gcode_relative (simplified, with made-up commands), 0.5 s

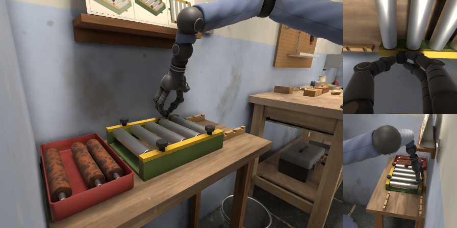R 813 -162 100, 33 -13 -94, 37 93 0, 19, tips 0 -20 174, 15 23 178, -15 20 177. Base. Camera 391 475 298, 51 -81 -27, -84 -54 2

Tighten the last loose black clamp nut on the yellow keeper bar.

G91 G1 X0.5 Y0.0 Z0.7 A17.6 B1.6 C-48.5 S0.0
M100 (thumb) 0.0 -4.2 2.3
M100 (index) 0.0 3.4 1.2
M100 (middle) 0.0 1.5 -0.2
